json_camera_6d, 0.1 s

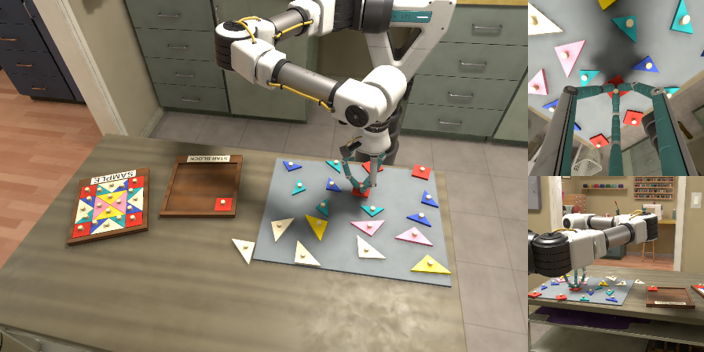R 251 26 936, 6 68 73, -8 -73 68, 7, tips 0 -9 198, 8 5 199, -9 5 199. Base. Camera 758, -7 -67 -73
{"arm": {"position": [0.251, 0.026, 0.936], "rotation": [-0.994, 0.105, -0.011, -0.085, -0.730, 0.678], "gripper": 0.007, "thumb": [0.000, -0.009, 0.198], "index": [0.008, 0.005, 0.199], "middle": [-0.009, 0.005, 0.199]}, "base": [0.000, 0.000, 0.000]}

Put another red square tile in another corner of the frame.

{"arm": {"position": [0.237, 0.012, 0.922], "rotation": [-0.992, 0.122, -0.026, -0.107, -0.728, 0.677], "gripper": 0.000, "thumb": [0.000, -0.003, 0.196], "index": [0.000, 0.000, 0.196], "middle": [-0.001, 0.000, 0.195]}, "base": [0.000, 0.000, 0.000]}
